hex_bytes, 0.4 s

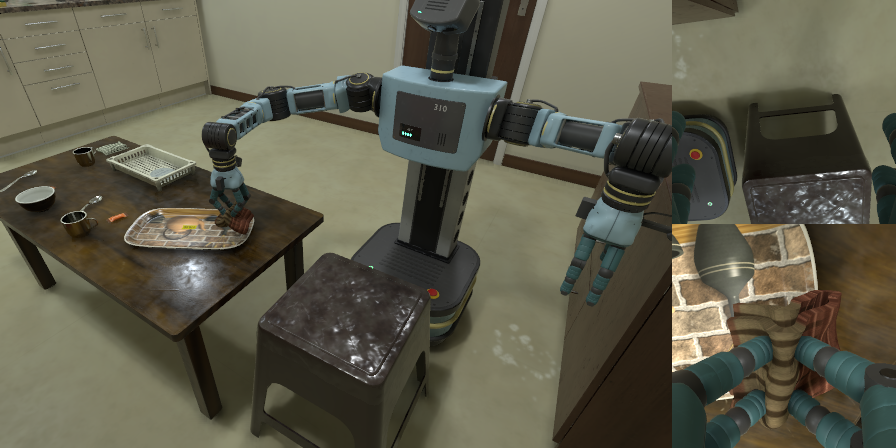R -287 599 925, 1 100 0, 98 -1 -18, 8, tips 19 -12 131, 19 12 131, -19 8 129, -19 -16 130. L 428 427 483, 0 100 0, -61 0 -79, 112, tips 19 66 131, 19 -66 131, -19 -66 131, -19 66 131. Camera 705, 1 57 82, 100 -1 0

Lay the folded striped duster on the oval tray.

8C54678AE8017F370FFEF8008008008008008008008008008008008007FC8007FD800800800000800800800800800800800800800800800800
